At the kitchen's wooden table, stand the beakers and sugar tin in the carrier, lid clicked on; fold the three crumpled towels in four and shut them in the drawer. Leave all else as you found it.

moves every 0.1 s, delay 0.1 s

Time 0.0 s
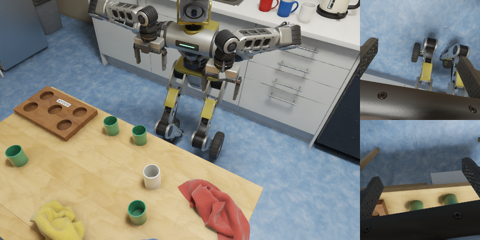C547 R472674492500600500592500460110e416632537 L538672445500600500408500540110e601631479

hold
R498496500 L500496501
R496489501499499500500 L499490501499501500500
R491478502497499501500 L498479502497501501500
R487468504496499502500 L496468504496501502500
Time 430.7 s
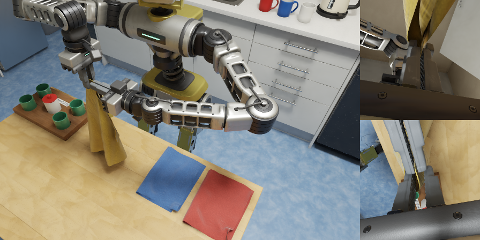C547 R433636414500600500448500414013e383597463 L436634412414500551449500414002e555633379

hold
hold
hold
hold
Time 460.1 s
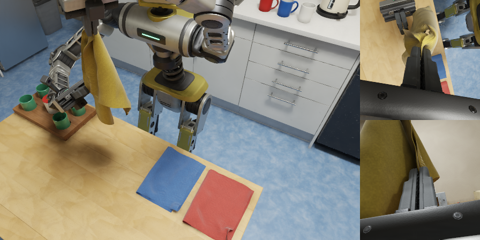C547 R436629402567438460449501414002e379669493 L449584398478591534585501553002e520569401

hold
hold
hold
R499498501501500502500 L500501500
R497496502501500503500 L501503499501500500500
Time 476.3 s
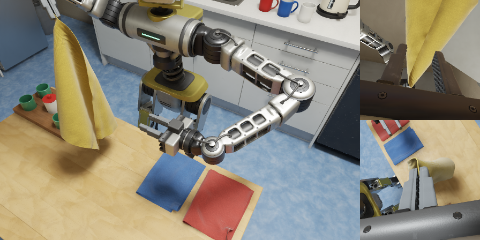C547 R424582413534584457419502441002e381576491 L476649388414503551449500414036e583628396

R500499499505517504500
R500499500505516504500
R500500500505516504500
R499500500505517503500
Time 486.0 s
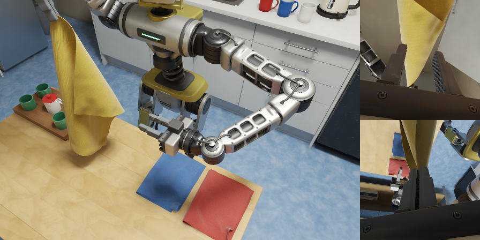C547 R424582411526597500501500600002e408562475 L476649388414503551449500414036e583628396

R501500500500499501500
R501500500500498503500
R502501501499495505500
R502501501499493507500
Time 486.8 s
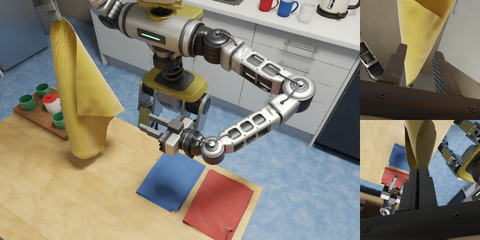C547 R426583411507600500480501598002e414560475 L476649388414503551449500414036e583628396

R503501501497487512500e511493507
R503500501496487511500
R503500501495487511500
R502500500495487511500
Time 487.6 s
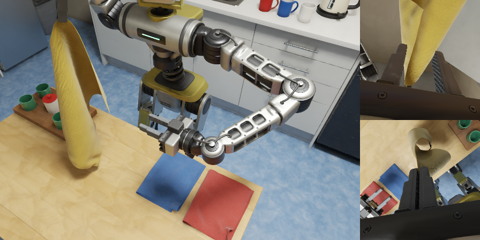C547 R428583412477596485446500584002e418556483 L476649388414503551449500414036e583628396

R503499500492487509500e490498514
R503500500492487508500e483501511
R502500500492487507500e482503509
R502500500492487507500e482505508
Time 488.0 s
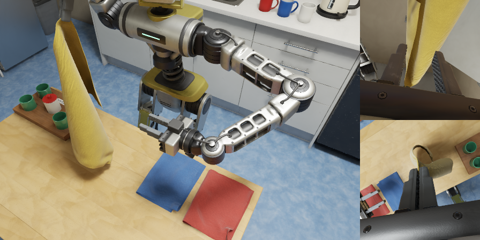C547 R430583412469589467429501570002e413555490 L476649388414503551449500414036e583628396

R502500500493489507500e483506505
R502500500494491506500e485506502
R502500500496494504500
R502500500498497502500e493503499
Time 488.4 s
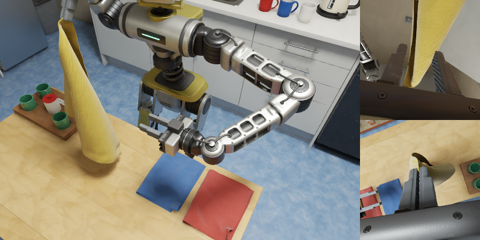C547 R430583412466583455420500560002e407557492 L476649388414503551449500414036e583628396

hold
R500500500
hold
hold
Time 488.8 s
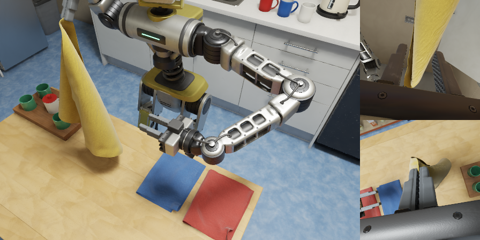C547 R431583412466582454419500559002e406558491 L476649388414503551449500414036e583628396

hold
hold
hold
hold
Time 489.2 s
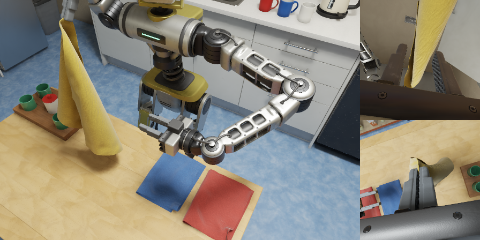C547 R431583412466582454419500559002e406558491 L476649388414503551449500414036e583628396

R500500500499499500500
hold
hold
hold
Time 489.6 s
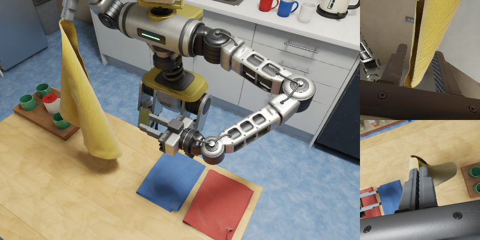C547 R431583412466582453419500558002e405558492 L476649388414503551449500414036e583628396

hold
hold
hold
hold
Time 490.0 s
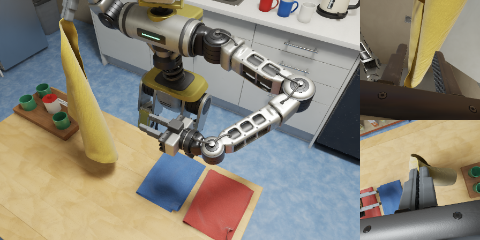C547 R431583412466582453419500558002e405558492 L476649388414503551449500414036e583628396

hold
hold
hold
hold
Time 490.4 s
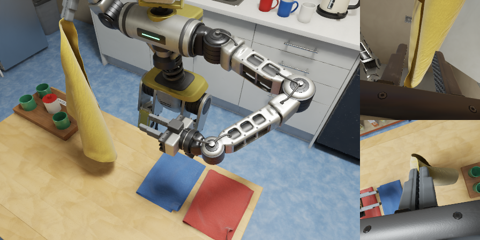C547 R431583412466582453419500558002e405558492 L476649388414503551449500414036e583628396

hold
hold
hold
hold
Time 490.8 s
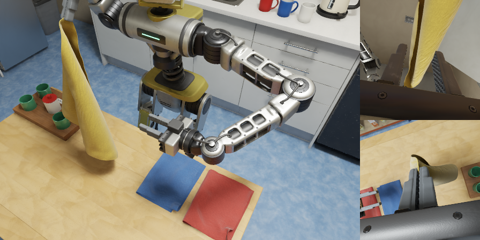C547 R431583412466582453419500558002e405558492 L476649388414503551449500414036e583628396

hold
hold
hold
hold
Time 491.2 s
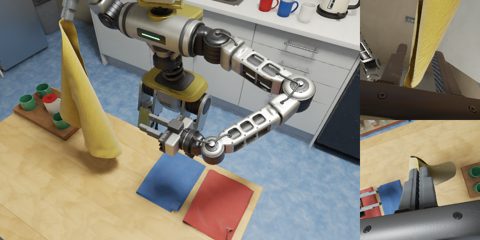C547 R431583412466582453419500558002e405558492 L476649388414503551449500414036e583628396

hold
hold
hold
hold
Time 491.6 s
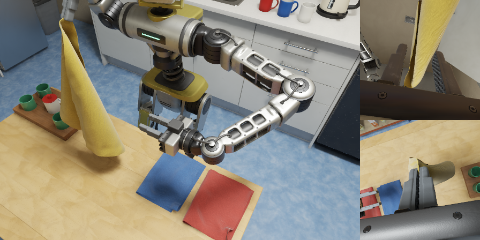C547 R431583412466582453419500558002e405558492 L476649388414503551449500414036e583628396

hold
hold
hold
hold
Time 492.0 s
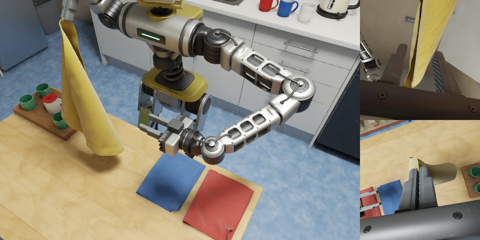C547 R431583412466582453419500558002e405558492 L476649388414503551449500414036e583628396

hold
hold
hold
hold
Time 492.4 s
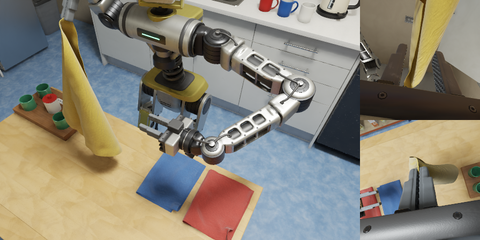C547 R431583412466582453419500558002e405558492 L476649388414503551449500414036e583628396

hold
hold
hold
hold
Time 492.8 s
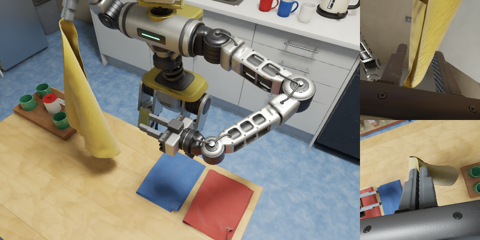C547 R431583412466582453419500558002e405558492 L476649388414503551449500414036e583628396

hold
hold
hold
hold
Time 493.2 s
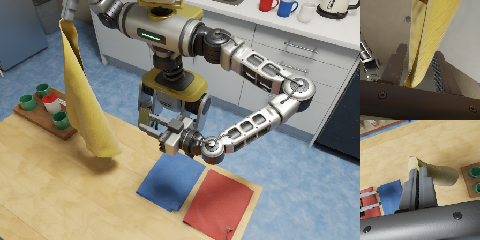C547 R431583412466582453419500558002e405558492 L476649388414503551449500414036e583628396

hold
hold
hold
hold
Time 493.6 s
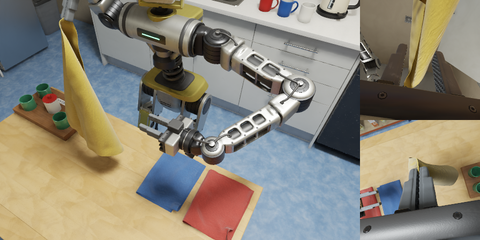C547 R431583412466582453419500558002e405558492 L476649388414503551449500414036e583628396

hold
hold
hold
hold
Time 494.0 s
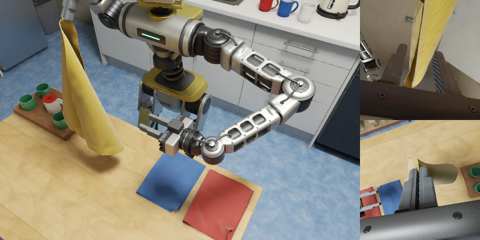C547 R431583412466582453419500558002e405558492 L476649388414503551449500414036e583628396

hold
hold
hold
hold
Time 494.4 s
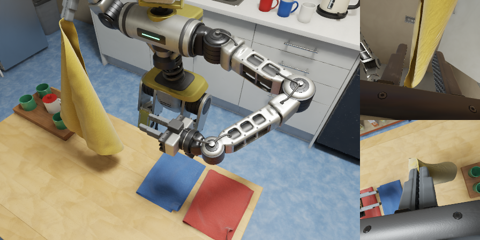C547 R431583412466582453419500558002e405558492 L476649388414503551449500414036e583628396

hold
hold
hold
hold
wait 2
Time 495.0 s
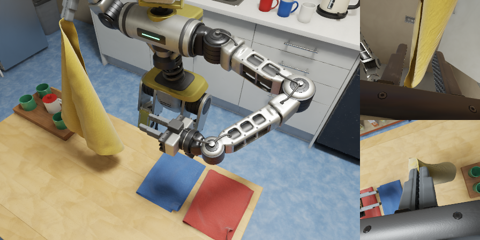C547 R431583412466582453419500558002e405558492 L476649388414503551449500414036e583628396

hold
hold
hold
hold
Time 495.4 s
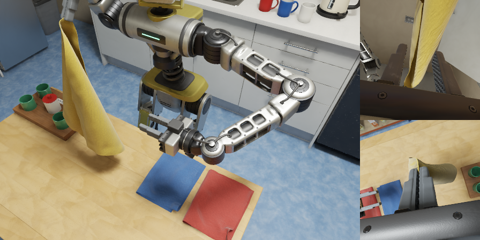C547 R431583412466582453419500558002e405558492 L476649388414503551449500414036e583628396

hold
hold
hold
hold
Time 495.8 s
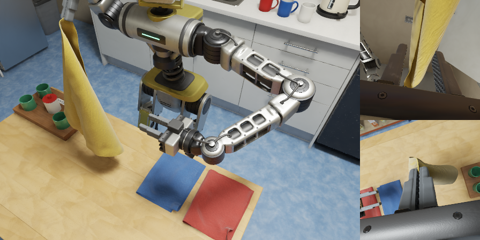C547 R431583412466582453419500558002e405558492 L476649388414503551449500414036e583628396

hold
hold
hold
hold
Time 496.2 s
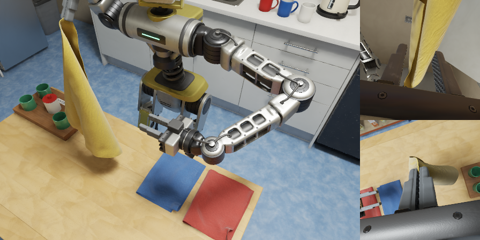C547 R431583412466582453419500558002e405558492 L476649388414503551449500414036e583628396

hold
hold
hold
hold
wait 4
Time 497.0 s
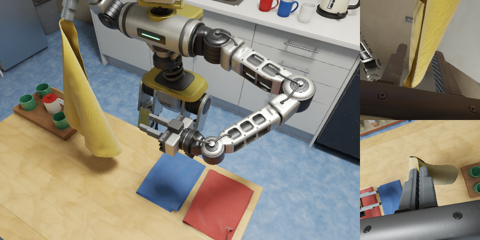C547 R431583412466582453419500558002e405558492 L476649388414503551449500414036e583628396

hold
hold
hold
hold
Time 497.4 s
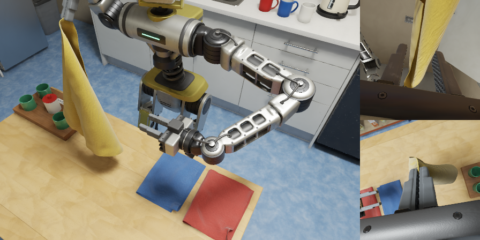C547 R431583412466582453419500558002e405558492 L476649388414503551449500414036e583628396

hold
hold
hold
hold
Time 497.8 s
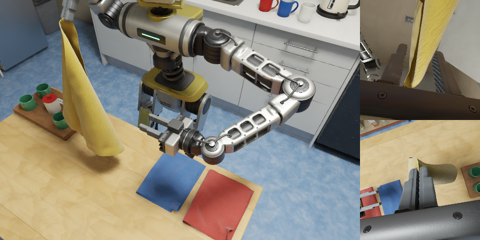C547 R431583412466582453419500558002e405558492 L476649388414503551449500414036e583628396

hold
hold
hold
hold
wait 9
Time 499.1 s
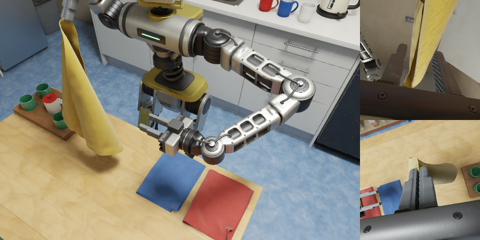C547 R431583412466582453419500558002e405558492 L476649388414503551449500414036e583628396

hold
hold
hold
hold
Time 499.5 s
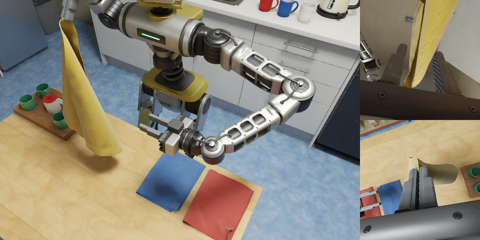C547 R431583412466582453419500558002e405558492 L476649388414503551449500414036e583628396

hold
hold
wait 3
L491504508500496500500
L482508518500491500500
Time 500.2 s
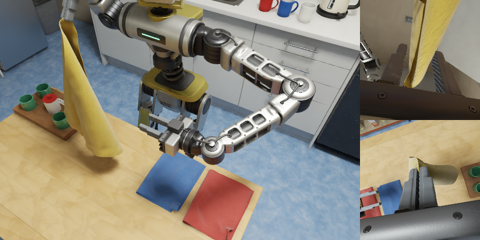C547 R431583412466582453419500558002e405558492 L475649388414503550450500413036e583628396

L474511526500487500500
L470513529500485500500e499504499
L471513528500485500500
L473512525500486500500
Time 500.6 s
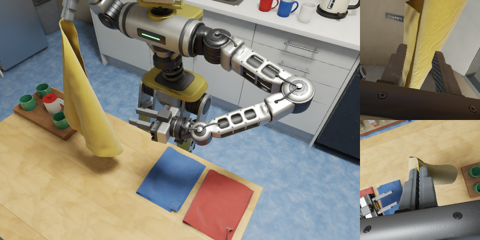C547 R431583412466582453419500558002e405558492 L462654401405503530470500405036e583631396

L478511522500488500500
L485509517500492500500
L489507513500494499500
L490505511500495500500
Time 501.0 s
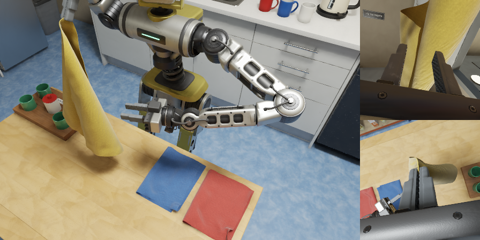C547 R431583412466582453419500558002e405558492 L455658409401504517483500401036e580643396

L493503507500497500500
L497501502500498500500
hold
hold
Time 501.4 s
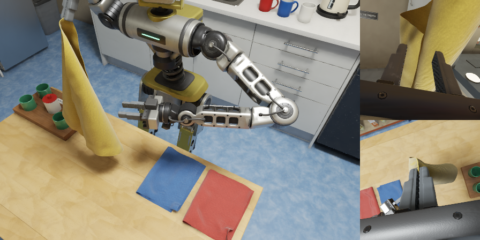C547 R431583412466582453419500558002e405558492 L453659411401503513487500401036e579651399

hold
hold
hold
hold
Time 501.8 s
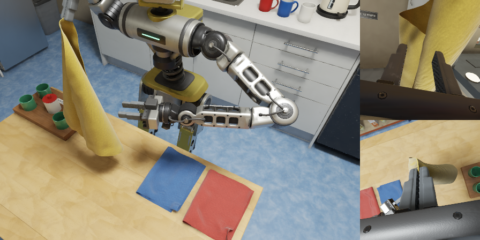C547 R431583412466582453419500558002e405558492 L453659411401503513487500401036e579651399

hold
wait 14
L498500501500500500497
L494500501
L490500501
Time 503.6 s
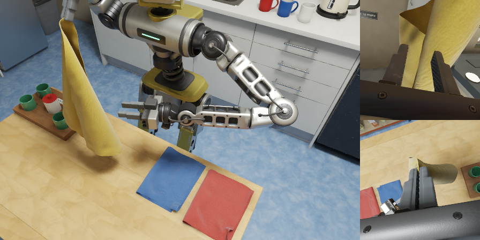C547 R431583412466582453419500558002e405558492 L452659411401503513487500401033e578652399

L486500501
L484500502
L483499502e483512494
L484499502
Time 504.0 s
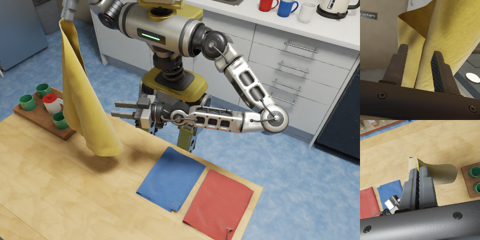C547 R431583412466582453419500558002e405558492 L446659412401503513487500401033e574657398

L484500502
L483500502
L483500502e482507493
L484500502e482506493
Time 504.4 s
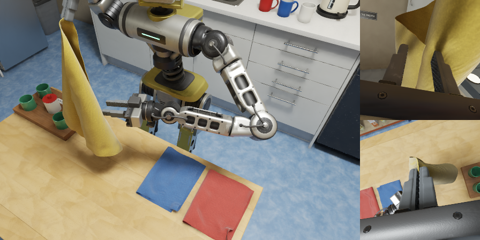C547 R431583412466582453419500558002e405558492 L438659413401503513487500401033e563663395

L485499502e484507495
L489499502e488506498
L493500501e492504500
Le497502500
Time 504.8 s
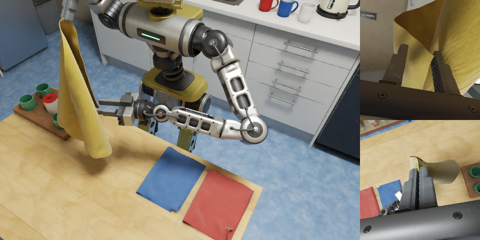C547 R431583412466582453419500558002e405558492 L433659414401503513487500401033e558665393

hold
L500500500
hold
hold
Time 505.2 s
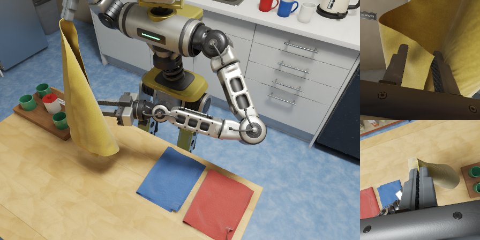C547 R431583412466582453419500558002e405558492 L433659414401503513487500401033e558665393

hold
hold
hold
hold
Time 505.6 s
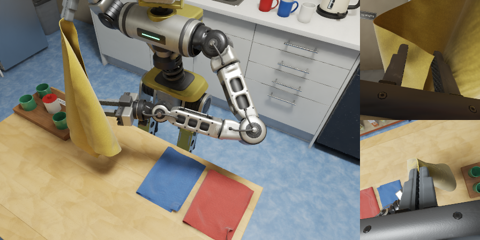C547 R431583412466582453419500558002e405558492 L433659414401503513487500401033e558665393

L499500499500500500489
L498500498500500500478
L497500498
L498500498
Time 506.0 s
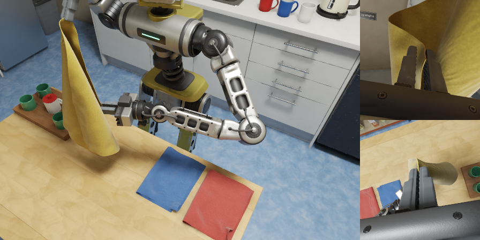C547 R431583412466582453419500558002e405558492 L432659414401503513487500401011e557665393

L499500499
hold
L500500500500500500489
hold
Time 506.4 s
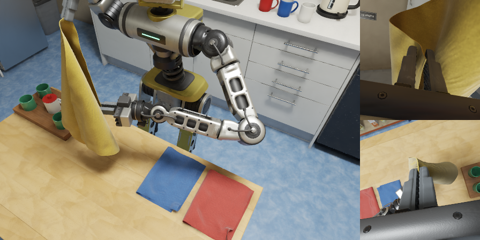C547 R431583412466582453419500558002e405558492 L432659413401503513487500401002e557665393

hold
hold
hold
hold
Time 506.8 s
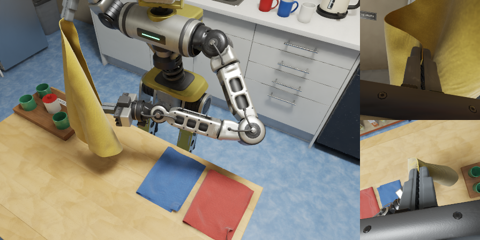C547 R431583412466582453419500558002e405558492 L432659413401503513487500401002e557665393

hold
hold
hold
hold
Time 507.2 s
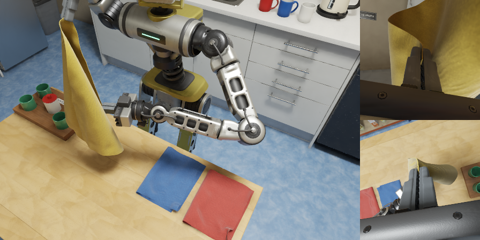C547 R431583412466582453419500558002e405558492 L432659413401503513487500401002e557665393

hold
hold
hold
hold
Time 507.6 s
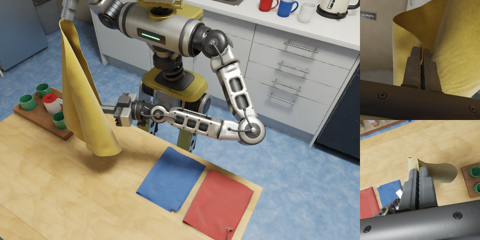C547 R431583412466582453419500558002e405558492 L432659413401503513487500401002e557665393

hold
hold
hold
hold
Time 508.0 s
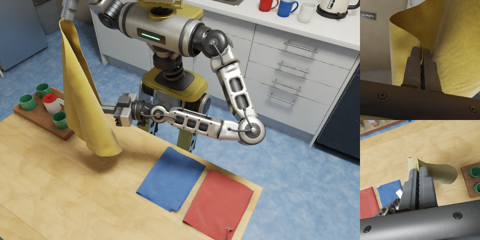C547 R431583412466582453419500558002e405558492 L432659413401503513487500401002e557665393

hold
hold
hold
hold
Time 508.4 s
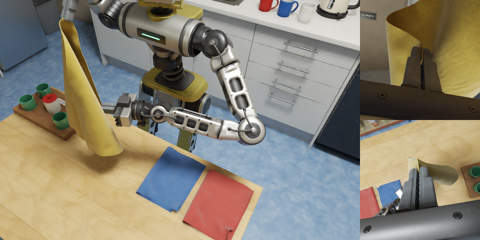C547 R431583412466582453419500558002e405558492 L432659413401503513487500401002e557665393

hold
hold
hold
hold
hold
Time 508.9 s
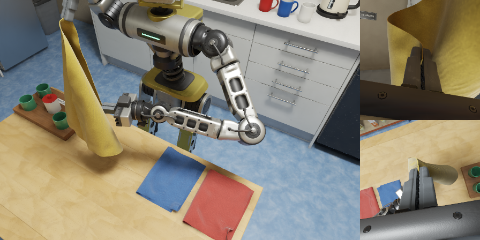C547 R431583412466582453419500558002e405558492 L432659413401503513487500401002e557665393

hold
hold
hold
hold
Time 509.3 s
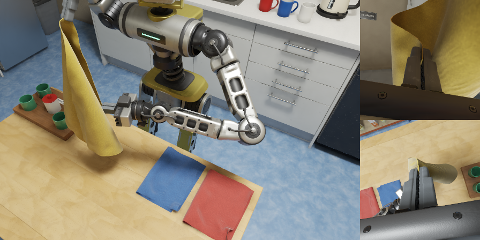C547 R431583412466582453419500558002e405558492 L432659413401503513487500401002e557665393

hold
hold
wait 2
Le500494495
Le499489492
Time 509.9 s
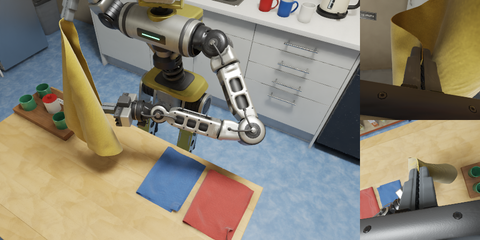C547 R431583412466582453419500558002e405558492 L432659413401503513487500401002e557664392

Le499488492
hold
Le499489493
hold
